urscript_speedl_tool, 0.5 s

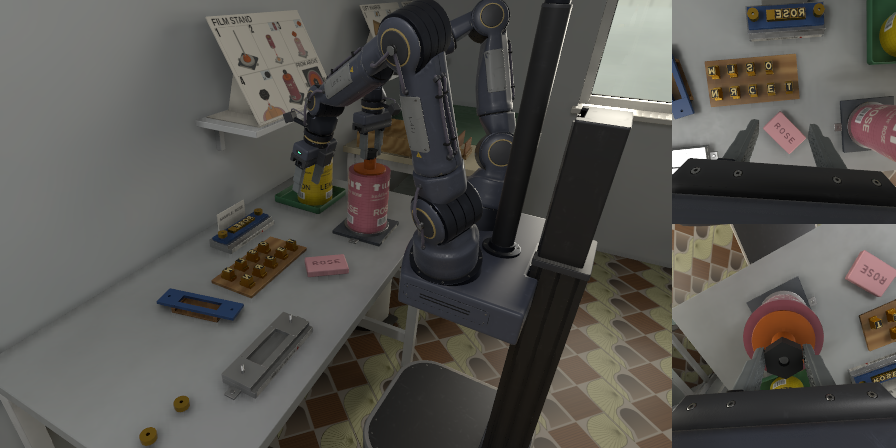R 108 434 1222, 0 100 -1, -75 0 -66, 45. L -67 445 1023, -22 96 18, 62 0 78, 60. Base. Camera 689, 1 48 88, 100 -2 0

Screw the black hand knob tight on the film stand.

speedl(in_tool([0.001, 0.000, 0.000, 0.00, -0.01, 0.57]), a=5) # right
rq_move(172) # right
speedl(in_tool([0.000, 0.000, 0.000, 0.00, 0.00, 0.00]), a=5) # left
rq_move(115) # left
set_base([0.000, 0.000, 0.000])
